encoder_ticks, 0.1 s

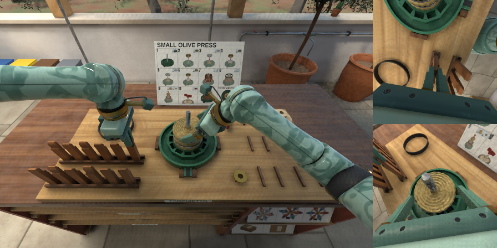R joints 50 27 -50 109 81 -87 23, 493 -23 142, 31 57 -76, 88 -47 0, 110. L joints 104 43 -106 113 119 -92 7, 430 179 152, -1 -1 -100, -100 0 1, 8. Torso joints 358. Base. Head 0 48. Camera 139 1 552, 67 0 -74, 0 -100 0
2616,2356,1482,3291,2966,1057,2314,110,3227,2535,838,3337,3398,996,2129,8,358,0,0,2048,2047,2593

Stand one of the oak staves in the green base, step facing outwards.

2619,2430,1513,3329,3018,1053,2317,110,3247,2510,842,3331,3426,986,2155,0,358,0,0,2048,2048,2593
